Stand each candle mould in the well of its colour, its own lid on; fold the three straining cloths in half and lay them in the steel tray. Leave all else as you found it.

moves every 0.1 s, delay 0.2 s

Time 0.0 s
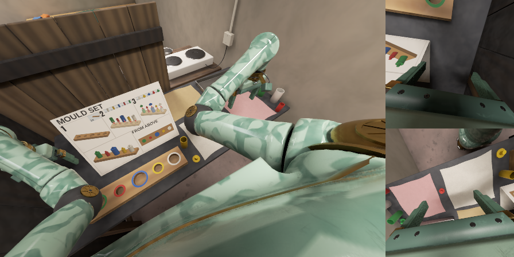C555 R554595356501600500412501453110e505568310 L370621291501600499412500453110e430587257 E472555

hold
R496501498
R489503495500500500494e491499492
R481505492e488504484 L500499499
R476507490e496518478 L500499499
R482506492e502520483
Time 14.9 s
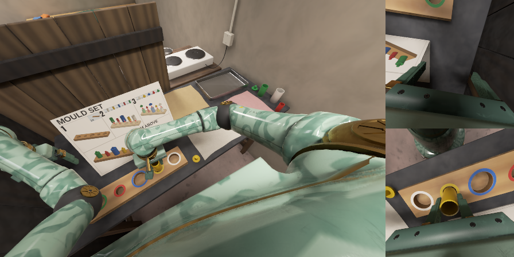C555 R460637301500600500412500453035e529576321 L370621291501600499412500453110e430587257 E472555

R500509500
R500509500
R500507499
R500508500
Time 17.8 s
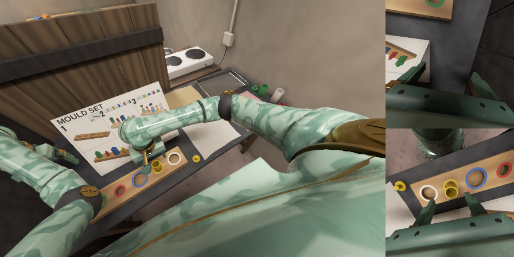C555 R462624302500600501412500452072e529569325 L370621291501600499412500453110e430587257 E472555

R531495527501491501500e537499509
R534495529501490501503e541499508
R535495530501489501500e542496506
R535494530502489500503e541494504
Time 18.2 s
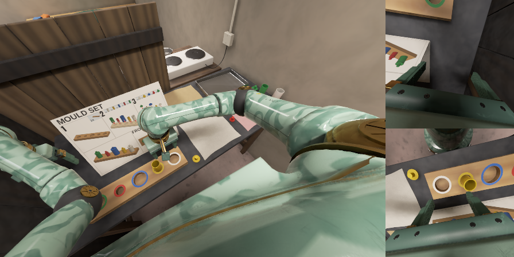C555 R473622312498600502419499442080e542568329 L370621291501600499412500453110e430587257 E472555

R535494530502490500500
R535494530501490501503
R534494531501489501500
R533494532502489501503
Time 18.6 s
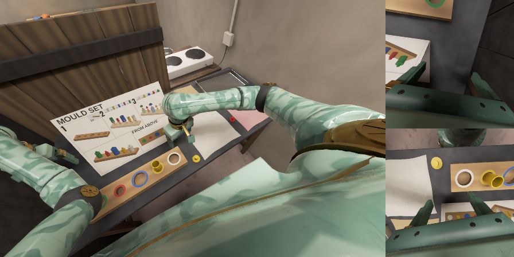C555 R488619325496600504429500430086e560566331 L370621291501600499412500453110e430587257 E472555

R529495534502488502500
R525495537502486503504
R518496540502485504500
R510497541502485504504
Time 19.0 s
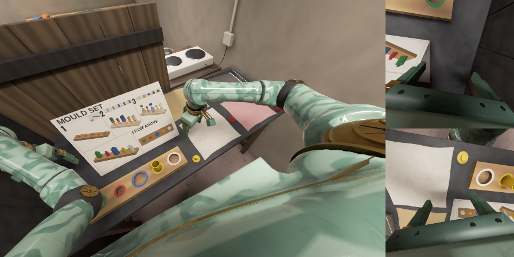C555 R502617339492600504443499418093e576562330 L370621291501600499412500453110e430587257 E472555

R502498541502484505500
R496498539503484506503
R491499538503485506500
R489499538502485506503
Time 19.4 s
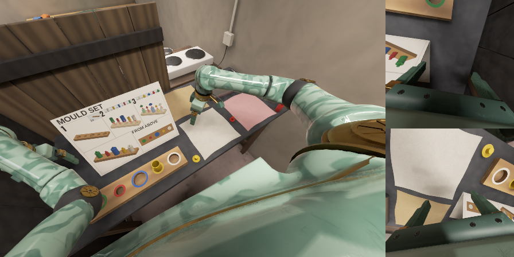C555 R505616357485599503463498407100e581560329 L370621291501600499412500453110e430587257 E472555

R488499539502484506500
R488499539503485506504
R488499538503485506500
R488498537503485506500
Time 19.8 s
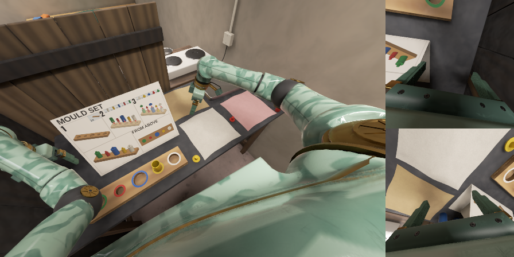C555 R501616373476597501486497401107e574562330 L370621291501600499412500453110e430587257 E472555

R489499532502487505500
R491499526502489504503
R493499519502492502500
R495499512502495501500
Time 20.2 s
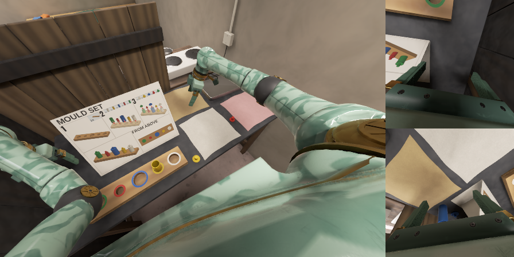C555 R497615388468595496507498400110e561561333 L370621291501600499412500453110e430587257 E472555

hold
R499499501
hold
hold
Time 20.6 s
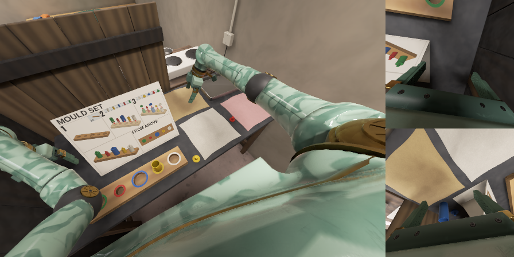C555 R495615392466594496513500401110e553559334 L370621291501600499412500453110e430587257 E472555

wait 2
R501500499 B500499502
R503500499 B500498503
R504500499500501501500 B500498504
R505499498 B500497506
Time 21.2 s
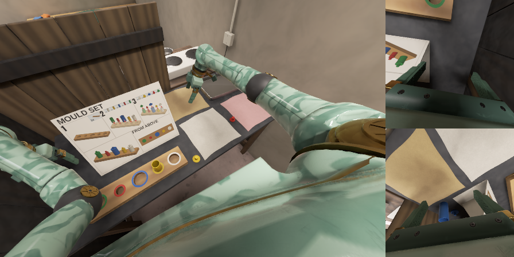C555 R496615392467594496513501401110e554559334 L370621291501600499412500453110e430587257 E472555

R505499497500502500500 B501496507
R506499498 B501496508
R507500498500502500500 B500495509
R508500497500502500500 B500494511
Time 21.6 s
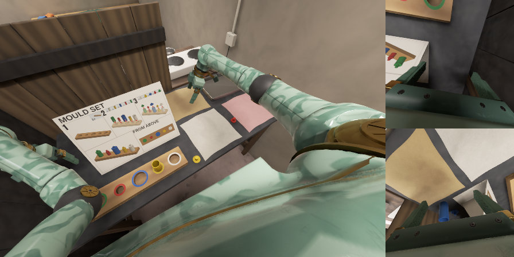C555 R498615392466594497511501401110e557560334 L370621291501600499412500453110e430587257 E472555

R510499496500502500500 B501494512
R510500496499503500500 B501494513
R510500497499503500500 B501493514
R510499496500503500500 B501492515
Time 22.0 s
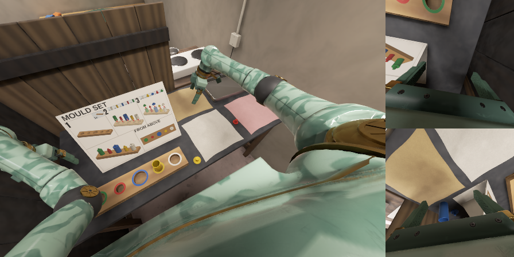C555 R501615391466594498508501400110e561561333 L370621291501600499412500453110e430587257 E472555

R512499495500503500500 B500492516
R513500494500503500500 B500491517
R513499494500503500500 B501491518
R514500494500504500500 B501490519
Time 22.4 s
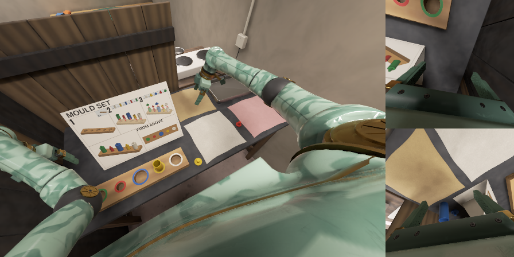C555 R506615389466594499503500400110e568562331 L370621291501600499412500453110e430587257 E472555

R514500494499504501500 B501490520
R515500493499504501500 B501489521
R515499493500504500500 B501489521
R515499492500504500500 B501489522
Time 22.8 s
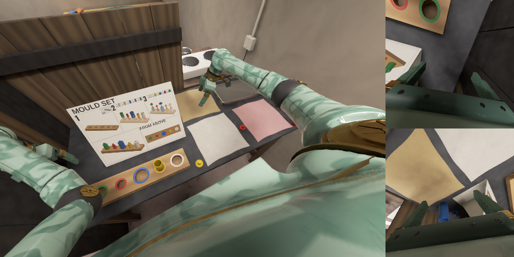C555 R512615386466594501497500400110e575562329 L370621291501600499412500453110e430587257 E472555

R515500492500504500500 B502488523
R516500491500504500500 B502488523
R516500491500505500500 B501488524
R516500490499505500500 B501488524
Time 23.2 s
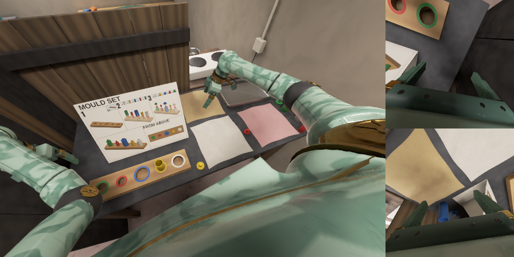C555 R518615383466594504491501400110e584561326 L370621291501600499412500453110e430587257 E472555

R516499489499505500500 B501487524
R517500490500505500500 B501487524
R517500490500505500500 B501487525
R517500489500504500500 B502487526
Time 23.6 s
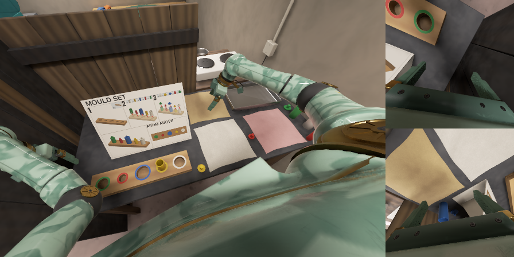C555 R525615379467594506483501401110e592560322 L370621291501600499412500453110e430587257 E472555

R516499488499504500500 B502487526
R515499488499505500500 B501487525
R516500488500505500500 B501487525
R516500487500505500500 B501487525
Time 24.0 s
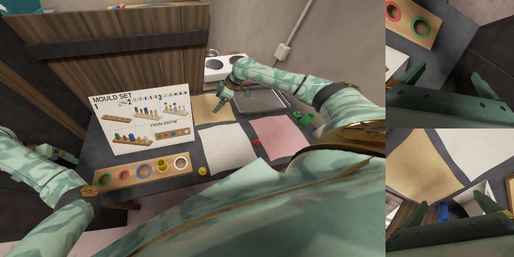C555 R532615374467594508476500403110e600557318 L370621291501600499412500453110e430587257 E472555

R515500487500505500500 B501487525
R514500488500505500500 B502487525
R514499487499505500500 B502487525
R514500487499505500500 B501487524
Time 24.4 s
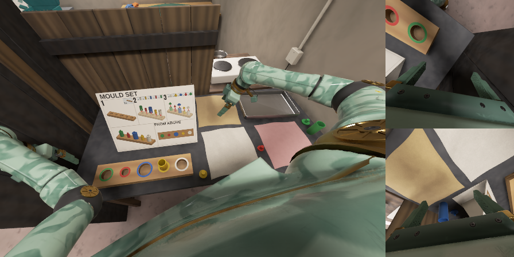C555 R539615369468594512469501405110e607552313 L370621291501600499412500453110e430587257 E472555

R514500487500504500500 B501488524
R513499487500504501500 B501488524
R511499487500504500500 B501488523
R511500487499504500500 B501489522
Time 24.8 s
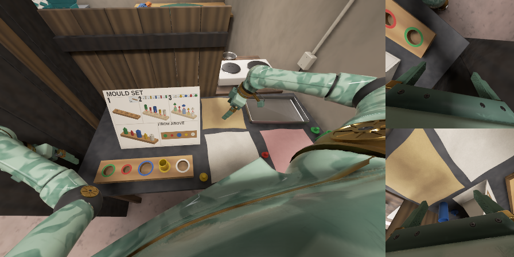C555 R544615364469594514462501407110e613546309 L370621291501600499412500453110e430587258 E472555

R512500487499504500500 B501489521
R511500488500504500500 B501489520
R510500488500504500500 B501490520
R509500489500504500500 B501490519
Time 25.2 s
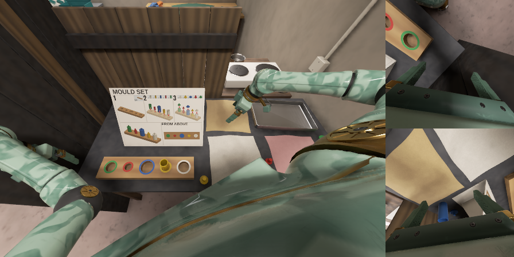C555 R549615359470594515456501410110e617540305 L370621291501600499412500453110e430587257 E472555

R508499489500503500500 B501491518
R509499489500503500500 B501491518
R508499489500503500500 B501491517
R507500490500503500500 B501492515
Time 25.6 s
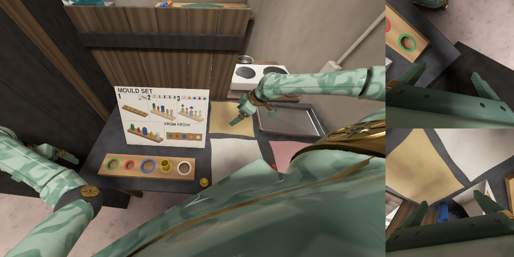C555 R553615354471594517452501412110e619533302 L370621291501600499412500453110e430587257 E472555

R506500491499503500500 B501493514
R505499492499503500500 B501493513
R505499492500502500500 B500494512
R505500492500502500500 B500495511
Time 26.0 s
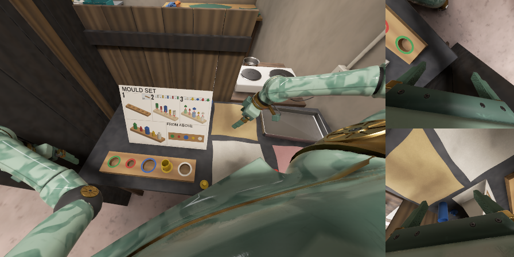C555 R556615350471594518447500415110e621528301 L370621291501600499412500453110e430587257 E472555

R505500493500502500500 B501495509
R503500494 B501495508
R503500496500501500500 B500496507
R503500496 B500497506
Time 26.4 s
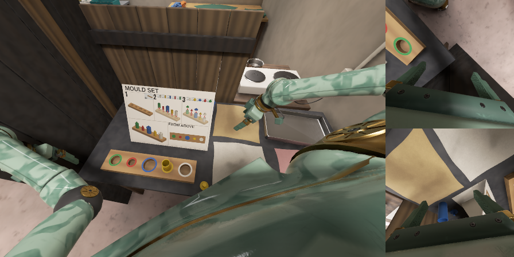C555 R558615347472594519445500416110e621525300 L370621291501600499412500453110e430587257 E472555

R502499496500501500500 B500498505
R501499498 B500499504
R500500499
R500500499
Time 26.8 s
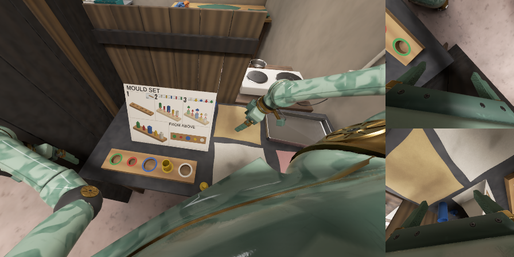C555 R559615346472594519444500417110e622523299 L370621291501600499412500453110e430587257 E472555

hold
hold
hold
B500497506
B500488521
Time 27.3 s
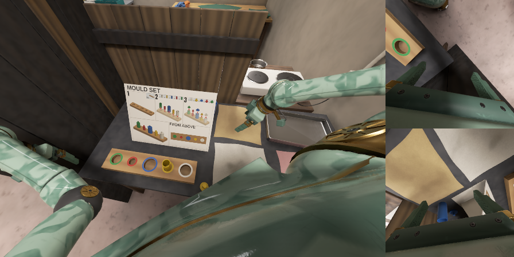C555 R559615345472594519444500417110e622523299 L370621291501600499412500453110e430587257 E472555

B500478538
B500472549
B500472549
B500478540
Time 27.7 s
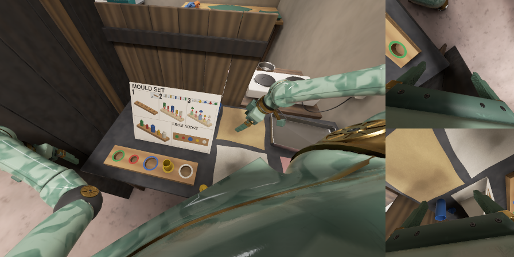C555 R559615345472594520444501417110e622523296 L370621291501600499412500453110e429587258 E472555

B500487523
hold
hold
hold
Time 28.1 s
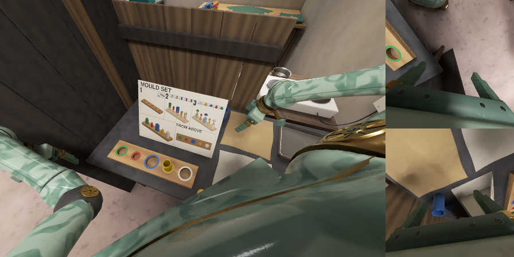C555 R559615345472594519444500417110e621523299 L370621290501600499412500453110e430587257 E472555

hold
R501500506500499500497
R501500513500498499494
R502500520499497499495
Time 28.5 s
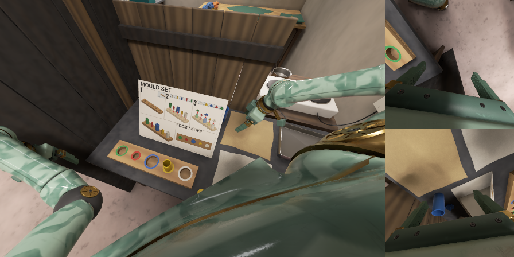C555 R559615346472594519444500417110e621523299 L370621291501600499412500453110e430587257 E472555

R502500526499496499494
R502500531499495498500
R500500533499494498494
R495502534499494498500
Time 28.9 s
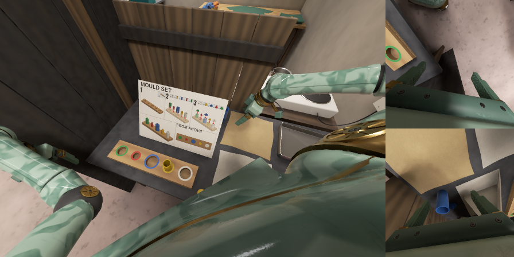C555 R560615355473595517448500414098e621528301 L370621291501600499412500453110e430587257 E472555

R489506532499495498495
R482508528500496498500
R477509523500497498500
R476509517500499498500
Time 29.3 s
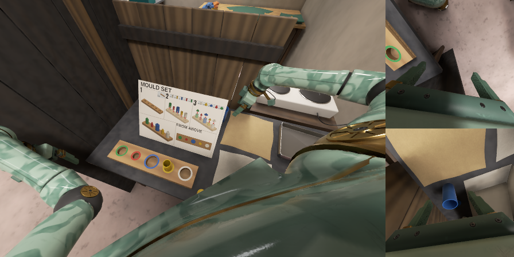C555 R557617369474596512456499410087e615542308 L370621291501600499412500453110e430587257 E472555

R479508512500499498500
R485506508
R491504506501500499497
R496502503501500499497
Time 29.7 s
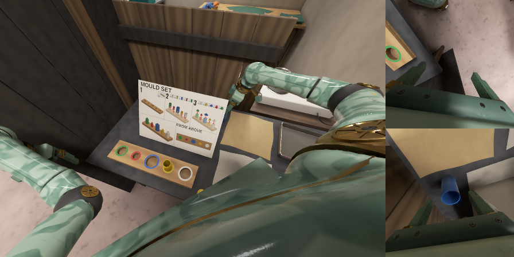C555 R547621376475596510459499409087e606554314 L370621291501600499412500453110e430587257 E472555

hold
hold
hold
hold
hold
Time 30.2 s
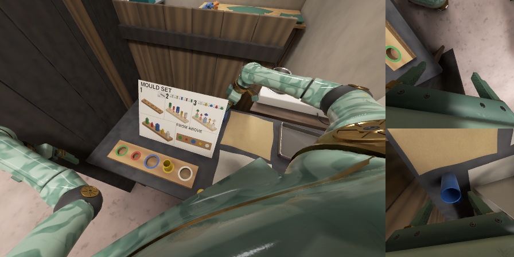C555 R546622377476597511459500409084e603556316 L370621291501600499412500453110e430587257 E472555

R499504499
R499509499500500500496
R498515499
R496519499500500500495
R496520500
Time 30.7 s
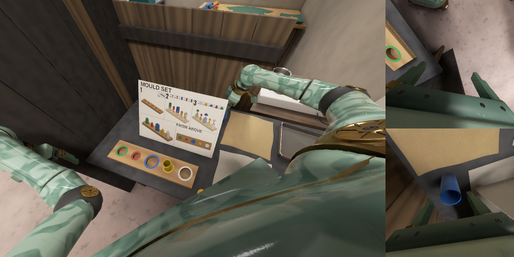C555 R546625377476597511459500409080e603557316 L370621291501600499412500453110e430587257 E472555

R496519501
R497514502
R497509501
R499504500
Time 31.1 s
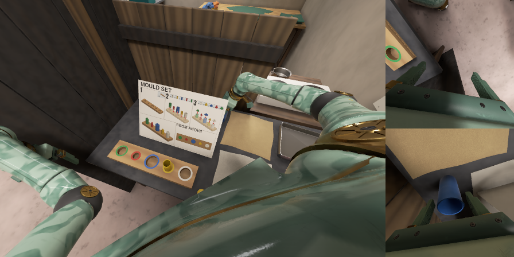C555 R544633377476597511459500409075e600562316 L370621291501600499412500453110e430587257 E472555

hold
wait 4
R499499500
hold
hold
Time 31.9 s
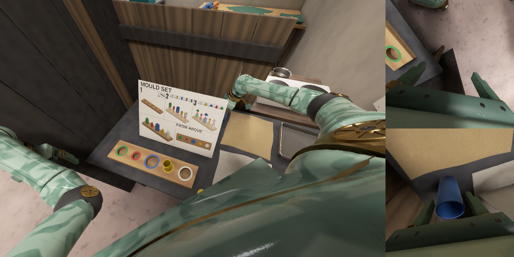C555 R543635378476597511459500409075e599563316 L370621291501600499412500453110e430587257 E472555

hold
R500500500500500500494
hold
R500499500500500500494
hold
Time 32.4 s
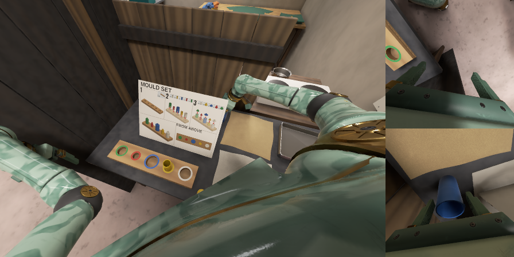C555 R543635378477597511459500409069e598563317 L370621291501600499412500453110e430587257 E472555

R500499499500500500494
hold
R500500500500500500494
hold
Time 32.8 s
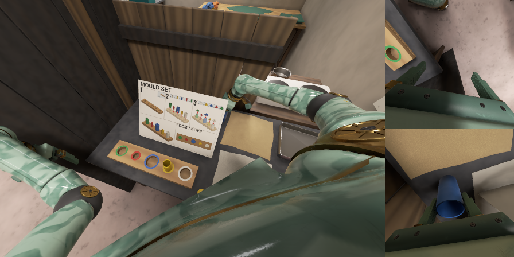C555 R543635378476597511459500409057e598563317 L370621291501600499412500453110e430587257 E472555

R500500500500500500494
hold
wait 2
R501491499
R501481498
